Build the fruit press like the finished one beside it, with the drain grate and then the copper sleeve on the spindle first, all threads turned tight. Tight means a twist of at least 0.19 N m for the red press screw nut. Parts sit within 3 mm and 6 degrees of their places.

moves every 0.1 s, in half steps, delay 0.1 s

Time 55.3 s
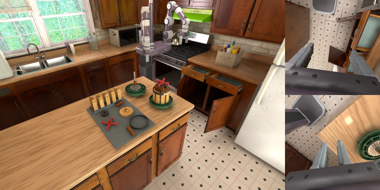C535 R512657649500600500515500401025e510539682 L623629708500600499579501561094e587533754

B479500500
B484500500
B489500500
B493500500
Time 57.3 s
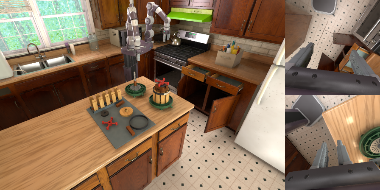C535 R485657654499600500544500410025e473539685 L573629745500600499557501582094e525533777

B451449563
B450446565
B450446565
B449445567
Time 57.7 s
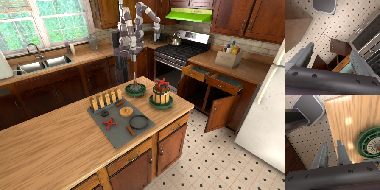C535 R474657649499600500560500420025e456539677 L544629755500600499540501591094e490533778

B448445567
B448444568
B448444567
B449444567
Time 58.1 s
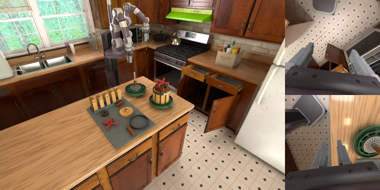C535 R463657642499600500575500433025e440539666 L511629759500600499522501598094e454533771

B449445567
B450447565
B451448563
B453450561
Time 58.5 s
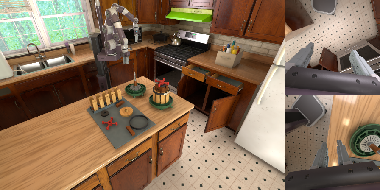C535 R454657632500600500586500449025e427539651 L478629756500600499502501600094e420533757

B455452559
B456454556
B459457552
B461460549
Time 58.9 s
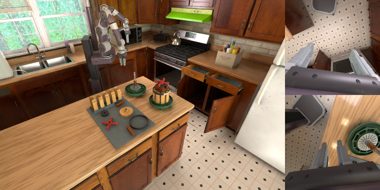C535 R447657622500600500594500465025e418539637 L449629748500600499485501599094e392533739

B465463546
B468466542
B471470537
B474474533
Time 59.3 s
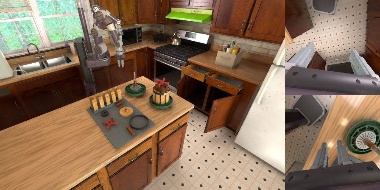C535 R444657613500600500598500478025e413539624 L428629739501600500471501596094e373533722

B477478528
B481482523
B485485519
B489489514
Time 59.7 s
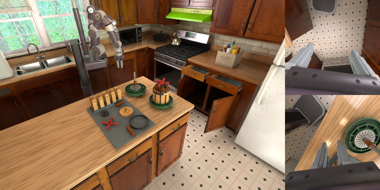C535 R442657608500600500599500486025e410539616 L416629731500600500463500593094e362533710

B493493508
hold
hold
hold
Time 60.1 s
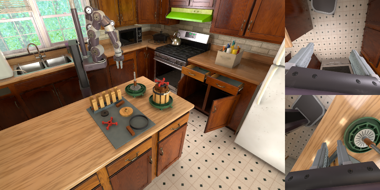C535 R442657606500600500599500489025e409539613 L412629729500600500461500592094e359533706

hold
hold
hold
B500499500
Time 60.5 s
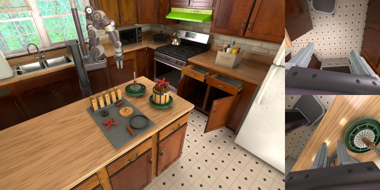C535 R442657607500600500599500489025e409539613 L413629730500600499461501592094e359533706

B503491499
B508476497
B512464496
B512461496
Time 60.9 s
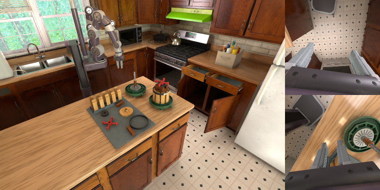C535 R443656604500600499599500489025e412539609 L414629728501600499461501592094e362533703

B510467497
B506482498
hold
hold
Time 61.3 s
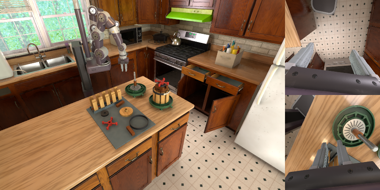C535 R455658589499600501599501488025e421539598 L428629712500600500462499592094e372533692

hold
hold
hold
hold
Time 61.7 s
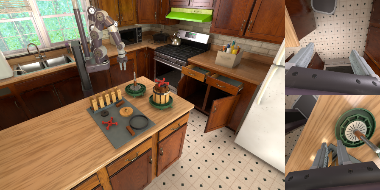C535 R452657593500600499599500488025e420539599 L424629717501600499462501592094e371533693

hold
hold
hold
hold
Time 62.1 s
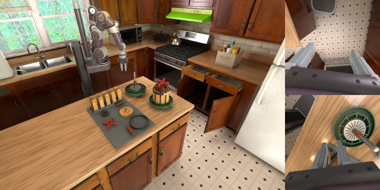C535 R454657591499600500599501488025e421539599 L426629714500600500462500592094e371533692

R491506484500502500500
R484516462500506500500e503508486
R472528434500520500500e507516469 Le496504499
R458538411500536500500
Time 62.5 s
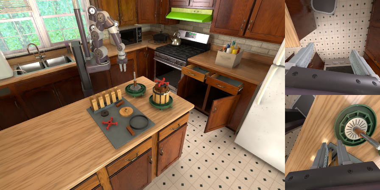C535 R451659588500600500599500486025e421539597 L425629715500600499462501592094e371534692

R448544394500550500500
R445548389500558502500
R448548394498562502500
R452544403498562502500
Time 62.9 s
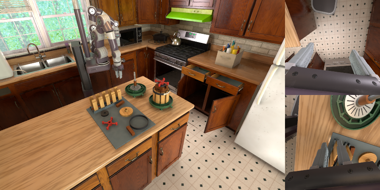C535 R442668568500600502589501455025e425545583 L425629715500600499462501592094e371534692

R463536426498554502500
R475528454498544502500
R486520479496528501500
R493514494
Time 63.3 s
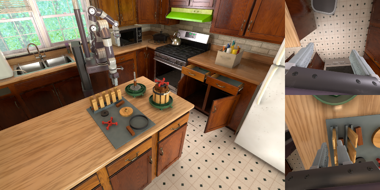C535 R435676552500600502565502424025e424552568 L425629715500600499462501592094e371534692

R498506500498504500500
hold
hold
hold
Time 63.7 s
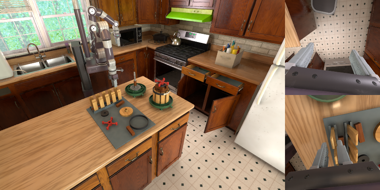C535 R434678551500600501561501421025e425553566 L425629715500600500462501592094e371534692

R498506502
R498514502
R500522500
R500526500
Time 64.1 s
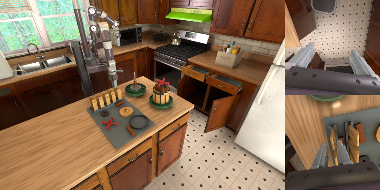C535 R434680551500600501561501421025e425554565 L425629715500600500462501592094e371534692

R500520502
R498510502
hold
R498498502498500500474
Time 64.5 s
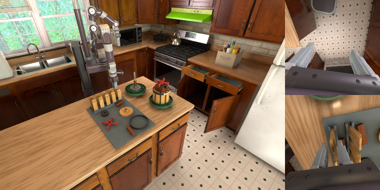C535 R434684551500600501561501421025e427558562 L425629715500600500462500592094e371534692

hold
hold
hold
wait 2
R500498502
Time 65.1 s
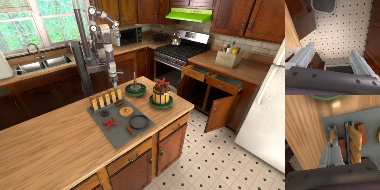C535 R434684551500600500561500421005e427558562 L425629715500600500462500592094e371534692

R500494502
R500486502
R500468502
R505454507500498500500
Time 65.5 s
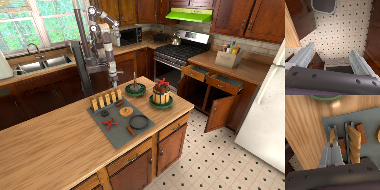C535 R434682551500600500561500421005e427557563 L425629715500600500462500592094e371534692

R518450518500490500500
R536454532500478500500
R555464555502456500500
R570474575502436500500
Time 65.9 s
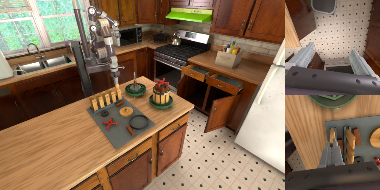C535 R440672556500600499570500428005e425550572 L425629715500600500462500592094e371534692

R575484588502422498500
R575490596502416498500
R572494600502414498500
R570496599502412498500
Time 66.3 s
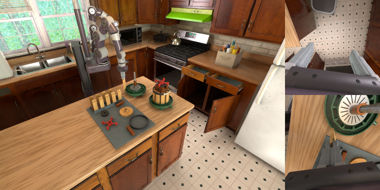C535 R455669574499600499597501477005e432547585 L425629715500600500462500592094e371534692

R569496595502412498500
R569496587504412501500
R575498568504412501500
R582500547502414498500
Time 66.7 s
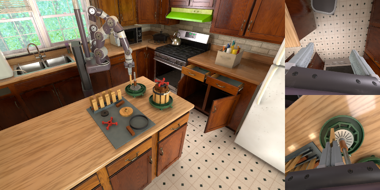C535 R470669592499600499592501539005e439548596 L425629715500600500462500592094e371534692

R587500521502424498500
R584500500502438498500
R558504486502460498500
R529508482500480498500
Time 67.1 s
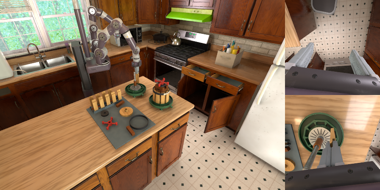C535 R487669596499600500562500578005e448553599 L426629715500600500462501592094e371534692

R509512488
R499514496
hold
hold
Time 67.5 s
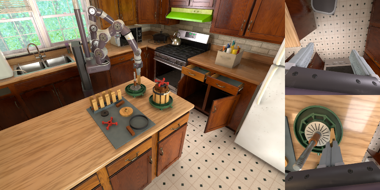C535 R489672593499600500558500582005e451556597 L425629715500600500462501592094e371534692

hold
hold
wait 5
R498500500
R498502500
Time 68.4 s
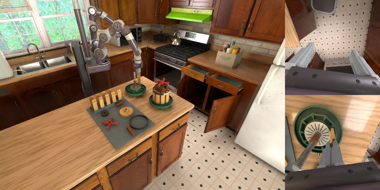C535 R489672594500600500558500582005e452556597 L426629715500600500462501592094e371534692

R498504500
R498508500500500498500
R498510500
R498510502
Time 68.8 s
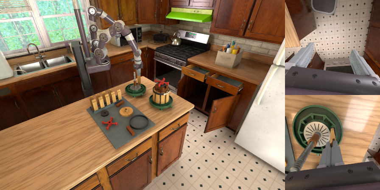C535 R489674593500600501558500582005e452557597 L426629715500600500462501592094e371534692

R498510502
R498510500
R498508500
R498508500
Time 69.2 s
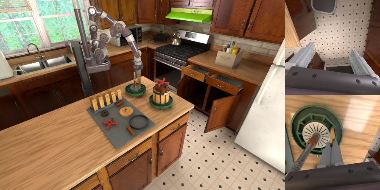C535 R490676593500600501558499582005e454558597 L426629715500600500462501592094e371534692

R496510499
R496510501
R498508502
R498506500
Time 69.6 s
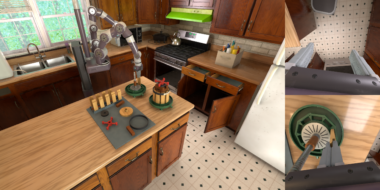C535 R489679593500600501558499582005e455560597 L426629715500600500462501592094e371534692

hold
hold
hold
R498498500
hold
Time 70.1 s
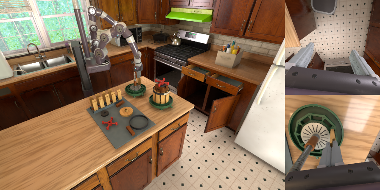C535 R489679593500600501558499582005e456560597 L425629715500600499462501592094e371534692

hold
hold
R498498500500500500521
hold
hold
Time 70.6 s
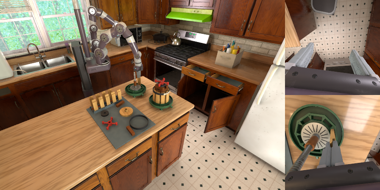C535 R490679593500600501558499582006e456561597 L426629715500600500462501592094e371534692

hold
hold
R496494501
R496486501
R495474503
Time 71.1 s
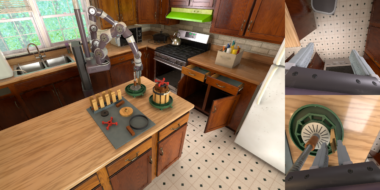C535 R489678593500600501558499582026e456560597 L426629715500600500462501592094e371534692

R495464505
R481470510
R462486514
R439496509
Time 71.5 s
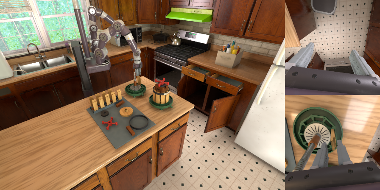C535 R487673595500600501558499582026e452556598 L426629715500600500462500592094e371534692

R421498497
R417500478500498500500
R424500456500494500500
R435500434500476502500
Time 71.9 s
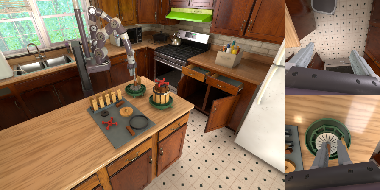C535 R472673593501600501557499582026e444552597 L425629715500600499462501592094e371534692

R444502418500458502500
R451504399500442502500
R447506386498430502500
R443508377498426502500
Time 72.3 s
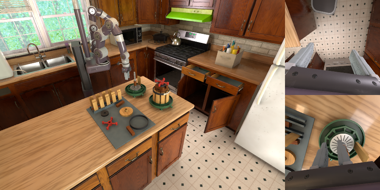C535 R460673574500600502527498596026e439551586 L425629715500600499462501592094e371534692

R442508374498424502500
R445508379498424502500
R449508388496424501500
R458510413496432501500
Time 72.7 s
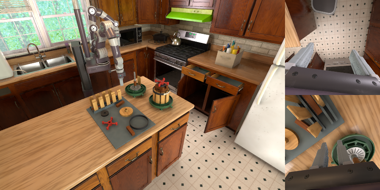C535 R449676550500600502473498596026e432553570 L425629715500600499462501592094e371534692

R473510439496444501500
R485512466498462502500
R493512486498480502500
hold
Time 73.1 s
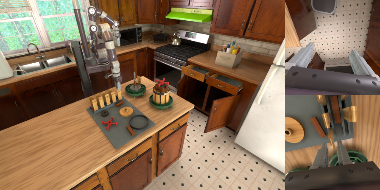C535 R444678538500600501441499581026e429557562 L425629715500600500462501592094e371534692

R500502502498498500500
hold
hold
hold
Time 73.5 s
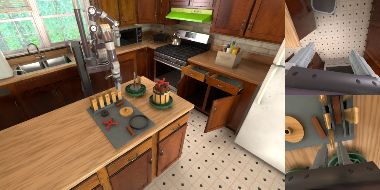C535 R444679538500600500440500580026e429557561 L425629715500600500462501592094e371534692

hold
hold
R500498502
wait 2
R500504502
R500512502
R499520504500498500500
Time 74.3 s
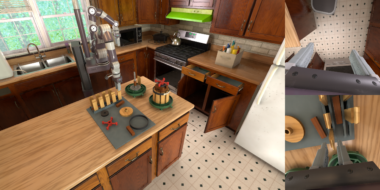C535 R444680538500600500440500580026e429558561 L425629715500600500462501592094e371534692

R499524504
R499518504
R500508502
R500502502500500498500
